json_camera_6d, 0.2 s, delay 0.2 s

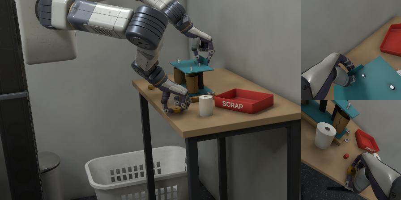R 94 47 1752, 8 96 28, 96 -14 22, 13, tips 17 27 106, 17 66 108, 6 45 63, -10 43 56, -22 42 51. L 208 -159 1953, 7 96 28, -97 13 -21, 17, tips 15 -31 124, 23 -63 125, 6 -63 125, -10 -40 66, -22 -39 60. Base. Camera 540, -8 -96 -28
{"right": {"position": [0.094, 0.047, 1.752], "rotation": [-0.253, -0.249, 0.935, 0.964, -0.144, 0.223], "gripper": 0.013, "thumb": [0.017, 0.027, 0.106], "index": [0.017, 0.066, 0.108], "middle": [0.006, 0.045, 0.063], "ring": [-0.010, 0.043, 0.056], "little": [-0.022, 0.042, 0.051]}, "left": {"position": [0.208, -0.159, 1.953], "rotation": [0.238, 0.255, -0.937, -0.969, 0.133, -0.210], "gripper": 0.017, "thumb": [0.015, -0.031, 0.124], "index": [0.023, -0.063, 0.125], "middle": [0.006, -0.063, 0.125], "ring": [-0.010, -0.040, 0.066], "little": [-0.022, -0.039, 0.060]}, "base": [0.000, 0.000, 0.000]}

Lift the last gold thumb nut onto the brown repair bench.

{"right": {"position": [0.094, 0.046, 1.752], "rotation": [-0.262, -0.251, 0.932, 0.962, -0.146, 0.231], "gripper": 0.023, "thumb": [0.016, 0.020, 0.106], "index": [0.017, 0.072, 0.108], "middle": [0.006, 0.045, 0.065], "ring": [-0.010, 0.041, 0.058], "little": [-0.022, 0.041, 0.053]}, "left": {"position": [0.208, -0.159, 1.953], "rotation": [0.248, 0.254, -0.935, -0.966, 0.139, -0.218], "gripper": 0.004, "thumb": [0.015, -0.036, 0.124], "index": [0.023, -0.055, 0.125], "middle": [0.006, -0.055, 0.125], "ring": [-0.010, -0.040, 0.066], "little": [-0.021, -0.039, 0.060]}, "base": [0.000, 0.000, 0.000]}
